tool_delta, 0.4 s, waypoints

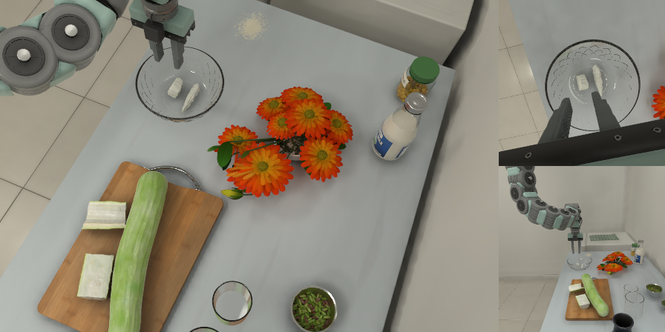R -127 839 643, 0 100 0, 92 0 -38, 34. Camera 1792, 4 90 43, 100 -5 0

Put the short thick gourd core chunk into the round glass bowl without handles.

done
